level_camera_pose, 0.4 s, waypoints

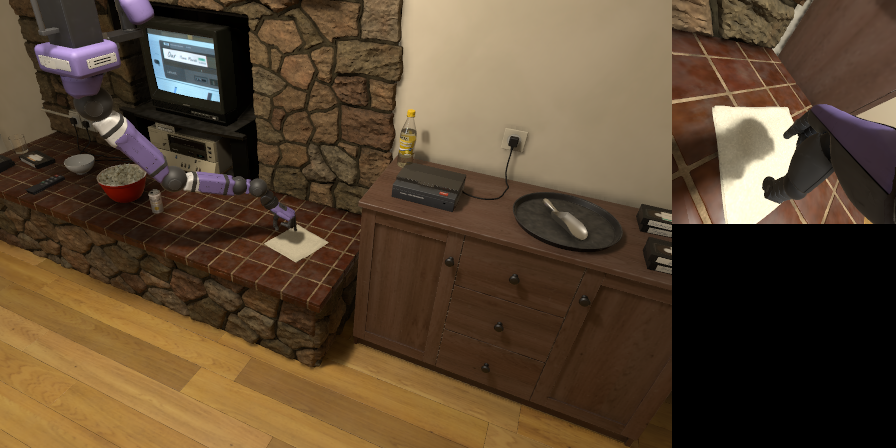R -180 1162 1665, -3 100 0, 100 3 1, 39, tips 15 8 122, 15 87 123, 6 36 87, -8 31 78, -19 32 70. Base. Camera 1241, 2 56 83, 100 -3 0
R455791666497600500600503501039t500500500i500500500m500500500r500500500l500500500 B500500500

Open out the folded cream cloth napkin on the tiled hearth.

R456807666498600500600502502039
